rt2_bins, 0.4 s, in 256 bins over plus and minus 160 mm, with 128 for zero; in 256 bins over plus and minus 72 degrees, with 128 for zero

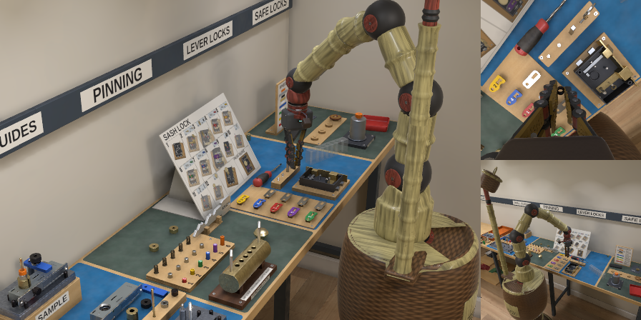R 455 -187 120, 2 1 -100, -67 -74 -2, 12. Base. Camera -401 1773 1137, 43 -79 -43, -88 -47 0

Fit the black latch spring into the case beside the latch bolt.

0 95 62 114 128 128 125 238 128 128 128
